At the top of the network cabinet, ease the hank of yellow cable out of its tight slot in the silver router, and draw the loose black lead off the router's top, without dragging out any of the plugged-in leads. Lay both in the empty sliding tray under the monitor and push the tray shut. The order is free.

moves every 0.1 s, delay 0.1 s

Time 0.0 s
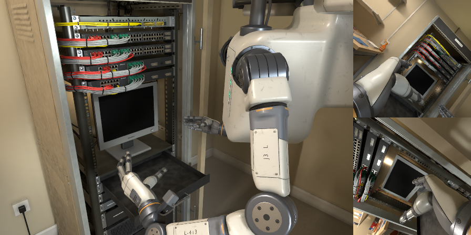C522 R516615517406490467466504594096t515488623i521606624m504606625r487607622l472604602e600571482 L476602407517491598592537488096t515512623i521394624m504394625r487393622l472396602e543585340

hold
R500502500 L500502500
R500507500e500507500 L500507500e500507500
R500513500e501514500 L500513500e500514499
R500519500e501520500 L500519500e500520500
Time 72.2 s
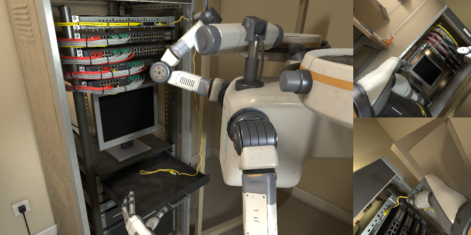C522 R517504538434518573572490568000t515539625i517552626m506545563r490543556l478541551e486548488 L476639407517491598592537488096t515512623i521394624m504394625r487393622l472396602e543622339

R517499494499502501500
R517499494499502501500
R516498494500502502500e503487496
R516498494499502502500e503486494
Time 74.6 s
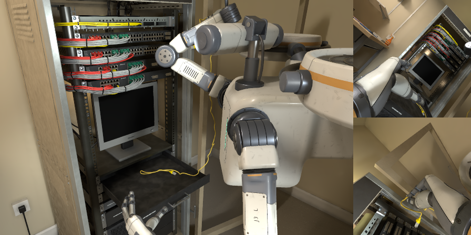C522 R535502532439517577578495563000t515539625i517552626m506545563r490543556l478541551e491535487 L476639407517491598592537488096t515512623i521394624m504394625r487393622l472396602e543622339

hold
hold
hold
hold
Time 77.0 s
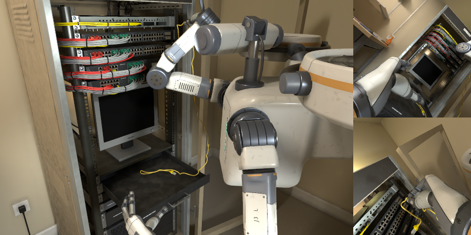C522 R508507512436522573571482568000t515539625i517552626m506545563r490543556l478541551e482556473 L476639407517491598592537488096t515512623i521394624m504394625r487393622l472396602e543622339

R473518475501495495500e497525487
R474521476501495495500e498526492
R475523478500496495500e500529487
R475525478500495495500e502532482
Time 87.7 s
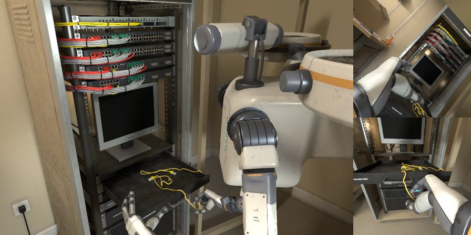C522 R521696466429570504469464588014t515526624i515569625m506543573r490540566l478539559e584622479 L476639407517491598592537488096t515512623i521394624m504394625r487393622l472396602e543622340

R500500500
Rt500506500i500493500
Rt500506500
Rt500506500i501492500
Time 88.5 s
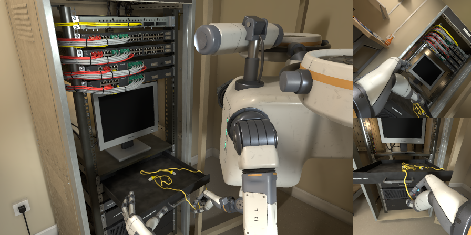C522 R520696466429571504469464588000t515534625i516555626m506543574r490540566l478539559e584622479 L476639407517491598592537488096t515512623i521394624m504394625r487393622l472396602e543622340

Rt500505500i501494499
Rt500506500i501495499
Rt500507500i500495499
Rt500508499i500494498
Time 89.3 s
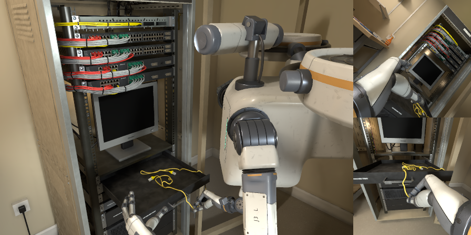C522 R520696466429571504469464588000t515539626i518551626m506543573r490540565l479539558e584622479 L476639407517491598592537488096t515512623i521394624m504394625r487393622l472396602e543622340

Rm500500497r500500497l501500497
Rm500500497r500500497l501501497
Rm500500497
Rm500500497r500500497l500500498
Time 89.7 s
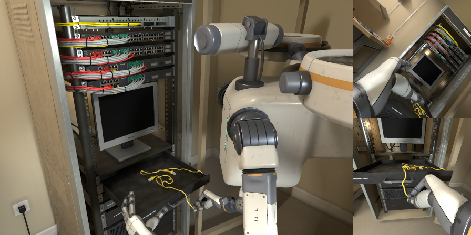C522 R520696466429571504469464588000t514540625i517549625m506543569r490540561l479540555e584622479 L476639407517491598592537488096t515512623i521394624m504394625r487393622l472396602e543622340

Rm500500497r500501497l500500498
Rm500500497l500500498
Rm500500497r500501498l500501498
hold
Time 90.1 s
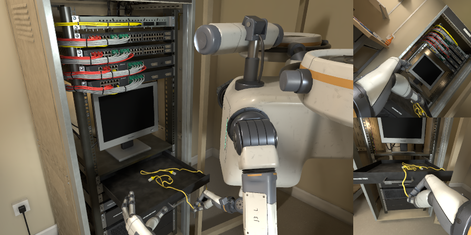C522 R520696466429571504469464588000t514540625i517549625m506543565r490541558l479540552e584622479 L476639407517491598592537488096t515512623i521394624m504394625r487393622l472396602e543622340

Rm500501498r500501498l500501499
Rl500501499
Rm500501499r499501499
Rr499502499l500501500
R501500501
R508498506
R517495512
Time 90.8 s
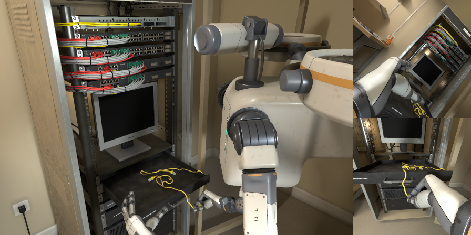C522 R522695467429571504469464588000t514540625i517549625m506545563r490543556l478542551e585621480 L476639407517491598592537488096t515512623i521394624m504394625r487393622l472396602e543622340

R524492516e511488518
R527491518
R528492519
R528492519500500500500
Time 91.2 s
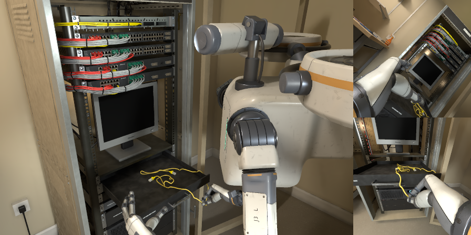C522 R533692475429571504469464588000t514540625i517549625m506545563r490543556l478542551e590616487 L476639407517491598592537488096t515512623i521394624m504394625r487393622l472396602e543622340

R527491520
R526490520500499500500
R527489522
R528489523500499500500
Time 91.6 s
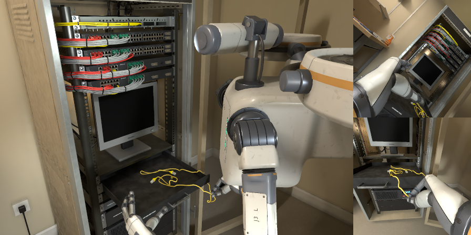C522 R544687484429571503468464588000t514540625i517549625m506545563r490543556l478542551e594609494 L476639407517491598592537488096t515512623i521394624m504394625r487393622l472396602e543622340

R528488525500498500500
R527487526500498500500
R526486526500498500500
R525486527500498500500
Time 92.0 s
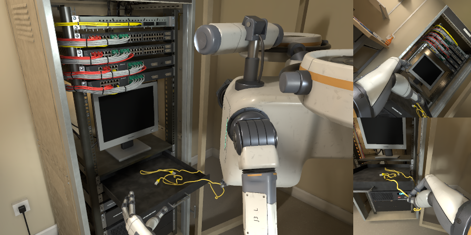C522 R556681495429571500465465587000t514540625i517549625m506545563r490543556l478542551e596600502 L476639407517491598592537488096t515512623i521394624m504394625r487393622l472396602e543622340

R522485528501497500500e496484521
R520483529501497500500e490485525
R514481531500497500500e487484526
R509479532500497500500e484483527
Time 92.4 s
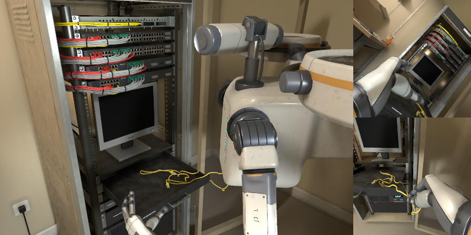C522 R564674508430571497461464585000t514540625i517549625m506545563r490543556l478542551e593593512 L476639407517491598592536488096t515512623i521394624m504394625r487393622l472396602e543622339

R502478531500497500500e478484529
R496477531500497500500e474484529
R490476529500497500500e471484527
R486475526500497500500e468484525
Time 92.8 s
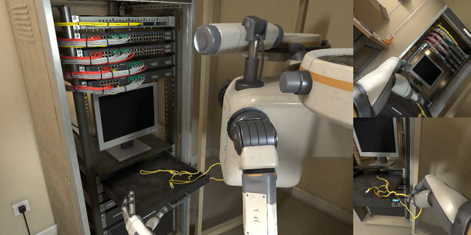C522 R562664521430571493456465583000t514540625i517549625m506545563r490543556l478542551e582586524 L476639407517491598592536488096t515512623i521394624m504394625r487393622l472396602e543622339

R481475522e466483523
R476476518500499500500e467484519
R472477512e467482516
R469478508500499501500
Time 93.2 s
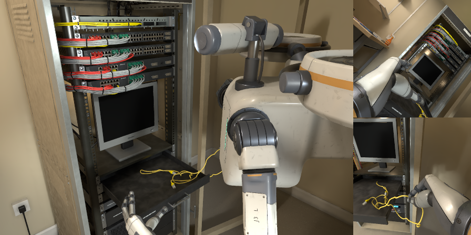C522 R552653528430571492454465582000t514540625i517549625m506545563r490543556l478542551e567578533 L476639407517491598592537488096t515512623i521394624m504394625r487393622l472396602e543622339

R468479504
R468480503
R472484502
R480488501501500500500
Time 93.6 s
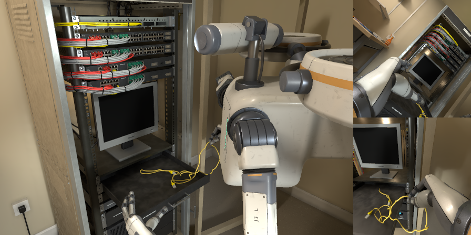C522 R539645530430571491454465582000t514540625i517549625m506545563r490543556l478542551e555569536 L476639407517491598592536488096t515512623i521394624m504394625r487393622l472396602e543622340

R490494500
R497498501
hold
R500500500
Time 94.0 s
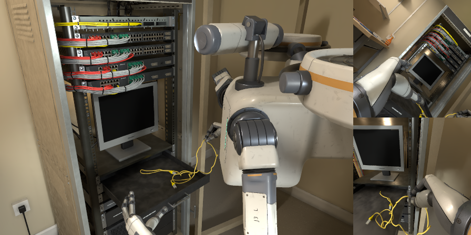C522 R536643530430571492454464581000t514540625i517549625m506545563r490543556l478542551e553568536 L476639407517491598592537488096t515512623i521394624m504394625r487393622l472396602e543622340

hold
R498500499
R490499495500501500500
R480498491501502501500
R470498487501503501500
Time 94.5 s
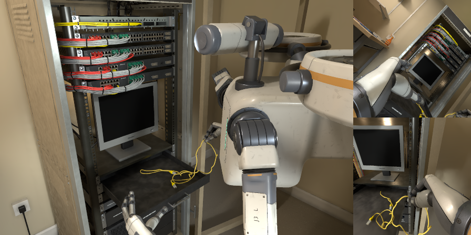C522 R533643528430571493455464582000t514540625i517549625m506545563r490543556l478542551e552567536 L476639407517491598592537488096t515512623i521394624m504394625r487393622l472396602e543622340

R465497484501504501500
R463497482501504501500
R463497482501504501500
R464497482501504501500
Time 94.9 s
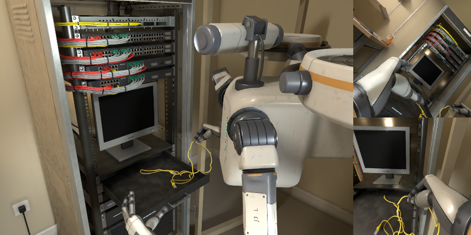C522 R518641521428570498461462584000t514540625i517549625m506545563r490543556l478542551e551567536 L476639407517491598592537488096t515512623i521394624m504394625r487393622l472396602e543622340

R464497482501504501500
R464497482500503501500
R464498481499503501500
R464499481500503500500
